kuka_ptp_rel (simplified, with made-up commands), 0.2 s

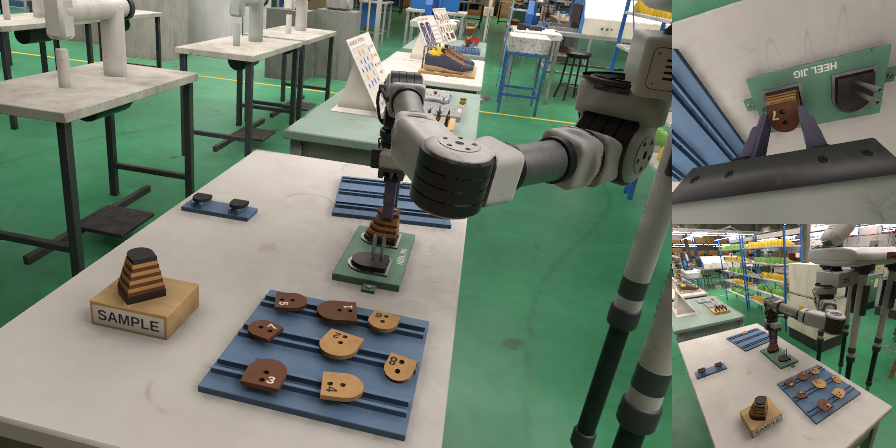R joints -62 89 83 133 86 96 102, 589 -27 84, 0 0 -100, -12 99 0, 39. Torso joints 612. Base. Camera 345 1025 494, 29 -87 -39, -93 -35 8

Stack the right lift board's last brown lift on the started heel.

PTP_REL {A1 -0.05, A2 -0.28, A3 0.73, A4 0.10, A5 0.69, A6 -0.35, A7 0.01}
GRIP(30.6)
